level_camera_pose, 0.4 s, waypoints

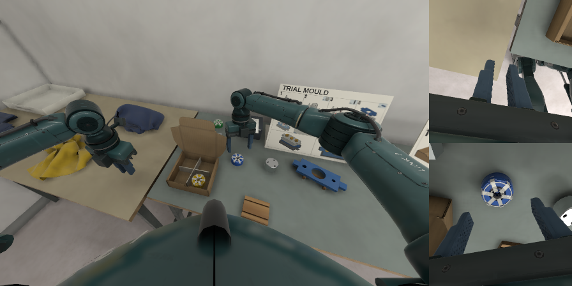R 107 453 412, 6 97 -22, 97 -1 22, 80. L -284 396 263, 0 100 0, 97 0 -24, 18. Base. Head 0 46. Camera 537, 0 72 70, 100 0 0
R527613353506597478597499522080 L429599316500600500597500476018 B500500500 E500500

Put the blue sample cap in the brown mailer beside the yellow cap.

R526628351506598480597499522080
